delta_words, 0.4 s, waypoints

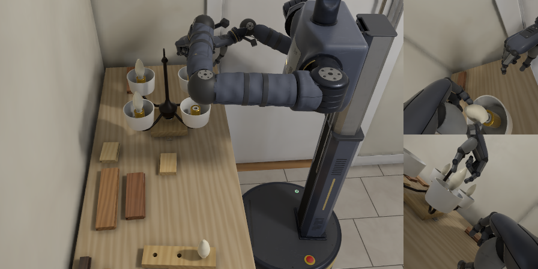R 32 932 1417, -48 85 -23, -77 -53 -36, 32, tips 15 14 124, 15 79 126, 6 44 74, -10 40 66, -21 39 60. L -36 826 1263, 0 100 0, 55 0 -84, 21, tips 15 -22 124, 15 -71 125, 7 -45 67, -10 -42 60, -21 -41 54. Base. Camera 1894, 0 69 72, 100 0 0

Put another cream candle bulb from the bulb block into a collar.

R right 0 ccw 1 tipright 1t500500500i500500500m500500500r500500500l500500500 L right 0 tipaway 0 close 21t499480496i503521495m500500501r500500501l500500501 B500500500
